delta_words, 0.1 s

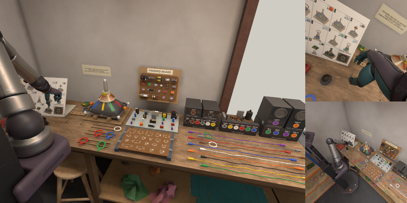R -667 537 975, -18 98 4, 23 0 97, 52, tips 15 13 124, 23 80 125, 6 81 125, -10 41 65, -21 39 59. Base. Camera 708, 1 46 89, 100 -3 0

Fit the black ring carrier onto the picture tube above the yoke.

R left 58 down 44 near 18 ccw 8 tipright 2 open 1t500500500i500500500m500500500r500500500l500500500 B500500500
